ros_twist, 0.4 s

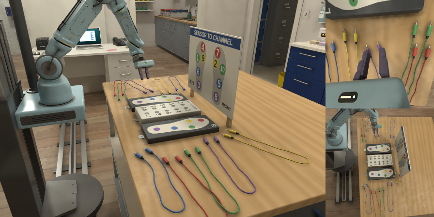R 499 30 95, 7 -50 -86, -99 -15 0, 23. Base. Camera 205 -1211 480, 28 87 -41, 95 -31 0

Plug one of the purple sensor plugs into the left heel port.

twist: {linear: {x: -0.027, y: 0.068, z: -0.089}, angular: {x: -0.21, y: -0.05, z: 0.11}}
gripper: {position: 0.023}
cmd_vel: {linear: {x: 0.000, y: 0.000}, angular: {z: 0.000}}
